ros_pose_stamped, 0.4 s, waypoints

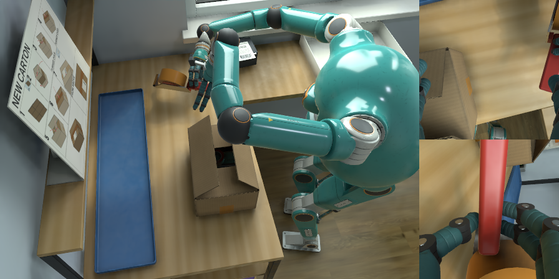R 591 -150 105, 3 92 -39, 14 38 91, 16, tips 0 -17 145, 12 17 146, -12 15 146. L 529 5 245, 34 1 -94, 3 -100 1, 126, tips 0 75 145, 12 -74 147, -12 -74 147. Base. Camera 345 841 1144, 11 -57 -81, -99 -17 -2
right_pose: {position: {x: 0.5911, y: -0.1502, z: 0.1053}, orientation: {x: -0.065, y: -0.830, z: -0.553, w: 0.027}}
right_gripper: {position: 0.0158}
right_thumb: {thumb_x: 0.0000, thumb_y: -0.0167, thumb_z: 0.1446}
right_index: {index_x: 0.0115, index_y: 0.0173, index_z: 0.1461}
right_middle: {middle_x: -0.0115, middle_y: 0.0153, middle_z: 0.1456}
left_pose: {position: {x: 0.5289, y: 0.0053, z: 0.2447}, orientation: {x: -0.985, y: -0.017, z: -0.174, w: 0.000}}
left_gripper: {position: 0.1261}
left_thumb: {thumb_x: 0.0000, thumb_y: 0.0750, thumb_z: 0.1454}
left_index: {index_x: 0.0115, index_y: -0.0741, index_z: 0.1465}
left_middle: {middle_x: -0.0115, middle_y: -0.0739, middle_z: 0.1468}
base: {forward: 0.0000, left: 0.0000, turn_left: 0.000}

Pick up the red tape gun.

right_pose: {position: {x: 0.5858, y: -0.1524, z: 0.2580}, orientation: {x: -0.062, y: -0.830, z: -0.553, w: 0.023}}
right_gripper: {position: 0.0005}
right_thumb: {thumb_x: 0.0000, thumb_y: 0.0083, thumb_z: 0.1320}
right_index: {index_x: 0.0115, index_y: -0.0043, index_z: 0.1370}
right_middle: {middle_x: -0.0115, middle_y: -0.0015, middle_z: 0.1378}
left_pose: {position: {x: 0.5282, y: 0.0053, z: 0.2453}, orientation: {x: -0.984, y: -0.017, z: -0.175, w: 0.000}}
left_thumb: {thumb_x: 0.0000, thumb_y: 0.0754, thumb_z: 0.1452}
left_index: {index_x: 0.0115, index_y: -0.0738, index_z: 0.1465}
left_middle: {middle_x: -0.0115, middle_y: -0.0738, middle_z: 0.1469}
base: {forward: 0.0000, left: -0.0001, turn_left: 0.000}
